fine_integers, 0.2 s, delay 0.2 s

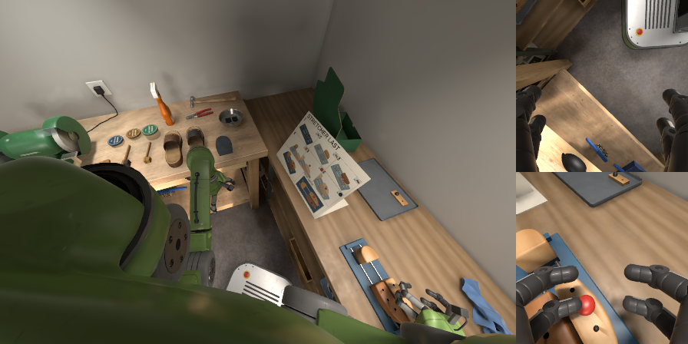R 285 -452 900, 76 6 -64, 8 -100 0, 43, tips 18 -30 131, 18 29 131, -18 29 130, -18 -29 131. L 350 299 920, 5 -6 -100, -99 9 -5, 126, tips 18 74 147, 18 -74 147, -18 -74 147, -18 74 147. Base. Camera 97 26 1588, 52 21 -83, 37 -93 0
28477,-45214,89974,-28138,-1094,-13123,4318,1842,-2981,13066,1842,2938,13067,-1842,2906,13027,-1842,-2922,13064,35017,29894,91980,21167,-23109,1205,12610,1842,7401,14657,1842,-7409,14653,-1842,-7408,14653,-1842,7409,14653,0,0,0

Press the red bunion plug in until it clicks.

28445,-45811,89044,-28161,-1077,-13110,4312,1842,-2975,13067,1842,2953,13063,-1842,2934,13037,-1842,-2950,13073,35019,29863,91987,21167,-23106,1179,12610,1842,7402,14656,1842,-7410,14652,-1842,-7410,14652,-1842,7410,14652,12,4,-2
